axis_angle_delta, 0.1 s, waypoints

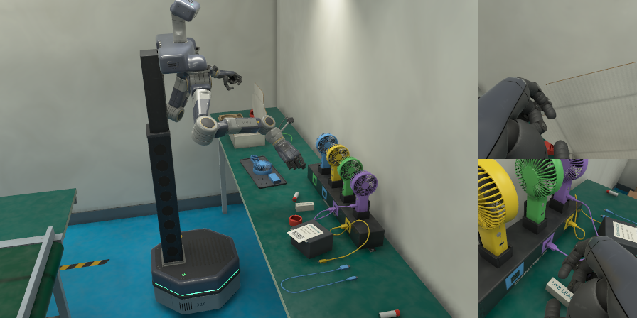R 468 -470 169, 43 7 -90, 24 -97 4, 16, tips 17 25 106, 17 68 108, 7 43 74, -10 40 66, -22 39 59. L 352 348 305, 44 -16 -88, -86 -34 -37, 17, tips 17 -25 106, 17 -70 108, 6 -44 74, -10 -40 66, -22 -39 59. Base. Camera -107 -2145 1051, 16 89 -43, 98 -20 -4

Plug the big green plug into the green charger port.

right position: 2.6 10.4 -1.2; rotation: 0.02 0.05 1.00 14.4; gripper: 1.6; thumb: 0.0 0.0 0.0; index: 0.0 -0.1 0.0; middle: 0.0 0.1 -0.1; ring: 0.0 0.0 0.0; little: 0.0 0.0 0.0
left position: 0.0 0.0 0.0; rotation: 0.91 -0.34 0.24 0.2; gripper: 1.8; thumb: -0.1 0.1 0.1; index: 0.0 0.0 0.0; middle: 0.0 0.0 -0.1; ring: 0.0 0.0 -0.1; little: 0.0 0.0 0.0
base: 0.0 -0.1 0.0
